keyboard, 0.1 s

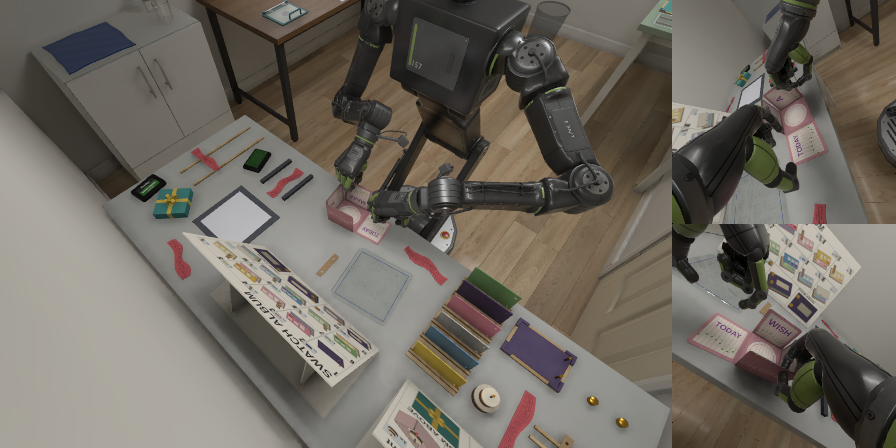R 26 780 628, -10 98 -15, -60 -18 -78, 0, tips 17 34 106, 20 47 105, 6 45 63, -10 43 56, -22 42 51. L 115 757 508, -8 100 2, 88 8 -47, 36, tips 16 -12 113, 15 -83 117, 6 -44 74, -10 -40 66, -21 -39 60. Base. Camera 838, -2 84 55, 100 3 0

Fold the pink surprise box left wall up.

L> a1 f1 w2 q1 x11 thumb 0 1 -1 index 0 0 -2 middle 0 0 -1 ring 0 0 -1
